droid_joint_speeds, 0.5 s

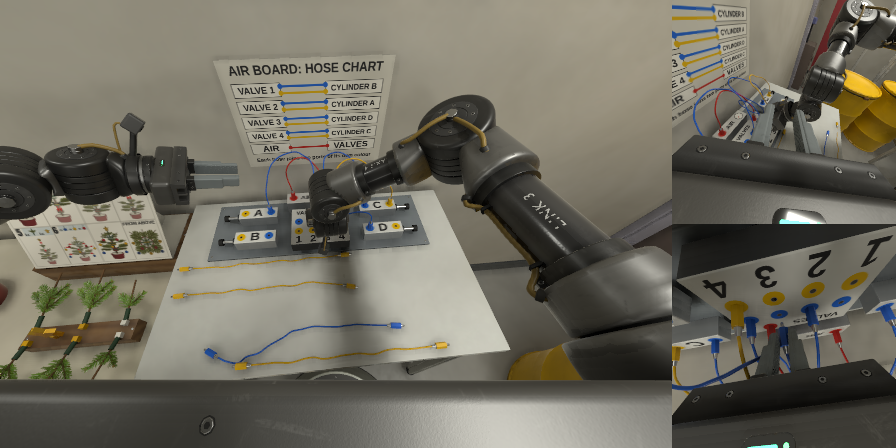R joints 91 -8 -122 91 -59 -44 1, 593 34 91, 70 9 -71, -13 99 0, 14. L joints 66 73 -64 127 -24 16 82, 479 204 343, 33 -90 -28, -94 -34 1, 28. Torso joints 781. Base. Head 0 53. Camera 124 1 649, 61 0 -80, 0 -100 0

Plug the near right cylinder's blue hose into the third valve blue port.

[0.00, -0.01, 0.00, -0.01, 0.00, 0.00, 0.00, 1.00, 0.00, 0.00, 0.00, 0.00, 0.00, 0.00, 0.00, 0.75, 0.000, 0.000, 0.000, 0.000, 0.00, 0.00]
